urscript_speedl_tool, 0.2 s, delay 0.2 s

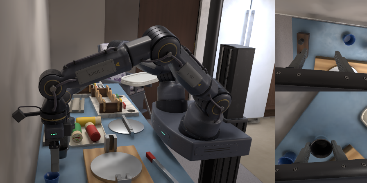R -263 528 924, 0 100 0, 45 0 89, 51. L -210 418 675, 0 100 0, -31 0 95, 69. Base. Camera 590, 2 29 96, 100 -6 0

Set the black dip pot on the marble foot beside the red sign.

speedl(in_tool([0.006, 0.190, -0.139, 0.00, 0.00, 0.00]), a=5) # right
rq_move(143) # right
speedl(in_tool([0.000, 0.000, 0.000, 0.00, 0.00, 0.00]), a=5) # left
rq_move(95) # left
set_base([0.000, 0.000, 0.00])
